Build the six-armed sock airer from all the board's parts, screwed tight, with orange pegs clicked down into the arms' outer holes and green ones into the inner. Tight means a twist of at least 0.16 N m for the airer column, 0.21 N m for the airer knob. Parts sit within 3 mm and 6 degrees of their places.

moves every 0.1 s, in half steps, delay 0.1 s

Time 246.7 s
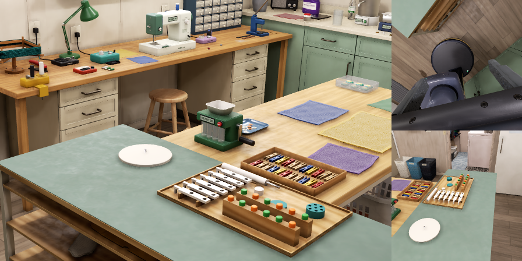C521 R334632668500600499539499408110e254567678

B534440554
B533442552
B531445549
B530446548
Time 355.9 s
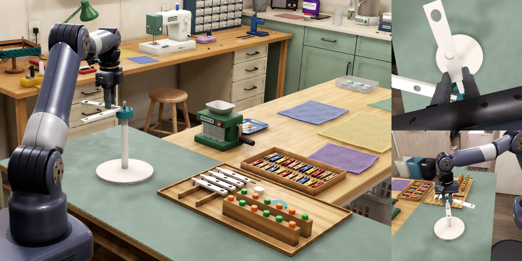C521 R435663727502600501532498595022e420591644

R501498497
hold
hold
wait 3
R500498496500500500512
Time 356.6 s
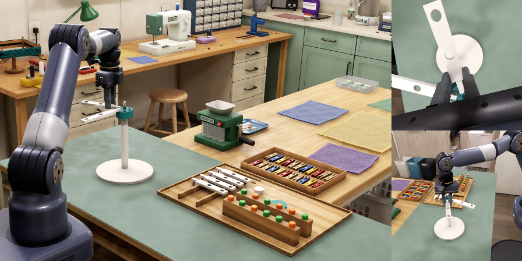C521 R435663727502600501532498595022e420591644

hold
hold
R501498497
R501494497
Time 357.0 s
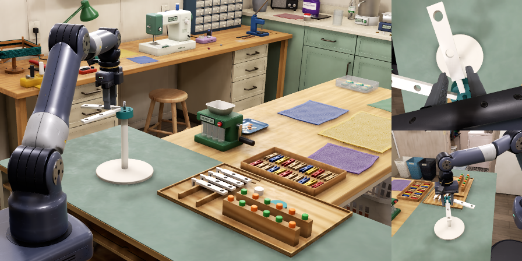C521 R435663727502600501532498595034e420591644

R501476497
R508454494501508502500
R532440483501532502500
R562440471501560502500
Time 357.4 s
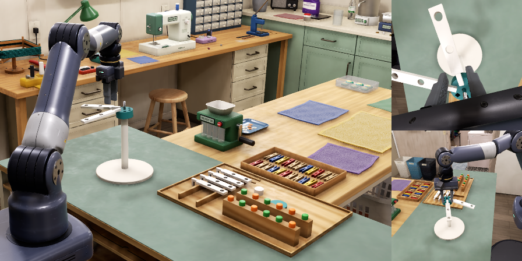C521 R436656726501600501537498593034e421590643

R588458461501580502500
R606476453501592502500
R613488449500596500500
R613494449500594500500
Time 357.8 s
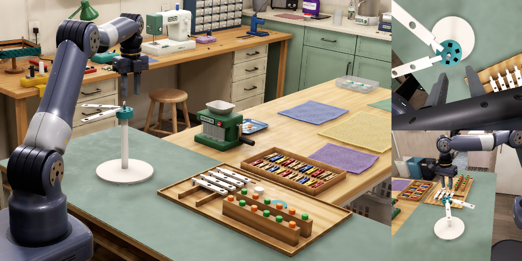C521 R456649718501600501584498555034e428587638

R617498448501596502500
R617500448501596502500
R613506449500598500500
R604516454498596501500
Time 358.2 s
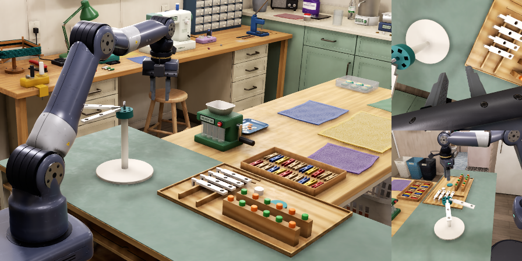C521 R481649707500600501599500486034e438587633

R595528458498596501500
R583542461500596500500
R569556468500596500500
R556570474500596500500
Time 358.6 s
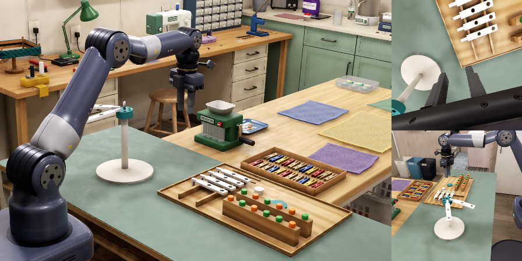C521 R503658698500600501557500418034e450592632

R545588479500596500500
R534600482500596500500
R524612485500596500500
R516618488498594501500
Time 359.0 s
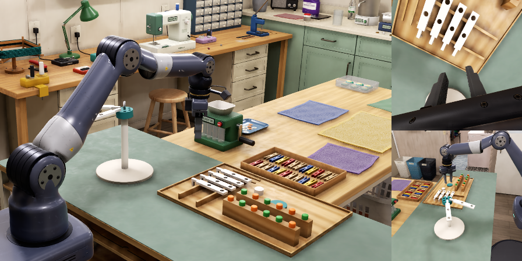C521 R510677695500600500497500400034e455596633

R514606491500582500500
R512586492500566500500
R506564493500548500500
R505548496500532500500
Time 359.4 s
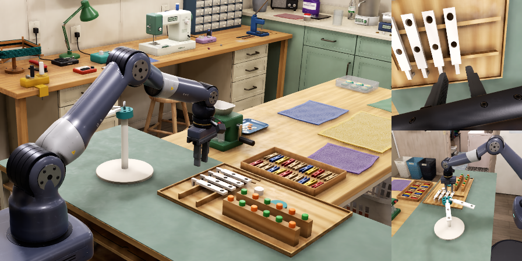C521 R513698693499600500444499417034e461604636

R503536496500518500500
R501526497500508500500
R499512498
hold
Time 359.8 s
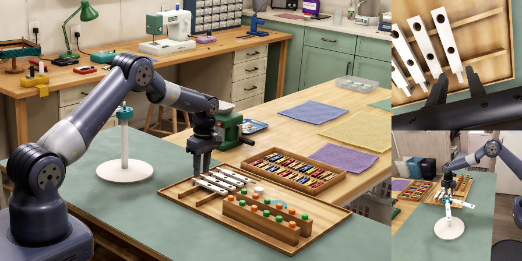C521 R514706693499600500434499425034e463608638

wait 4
R497500499
hold
hold
R500500500
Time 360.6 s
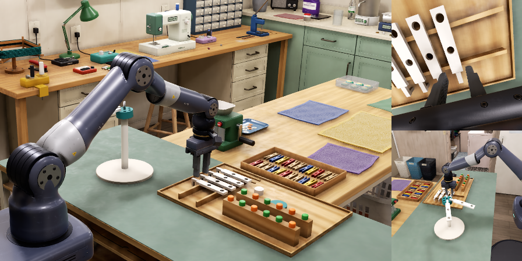C521 R514706693499600500434499425034e463608638

R499510498
R501520497501500497500
R501526497
R499526498
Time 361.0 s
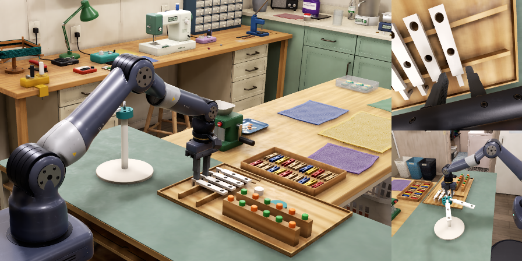C521 R514709693500600500434500425034e463609639

R499524498
R499518498
hold
R499500498
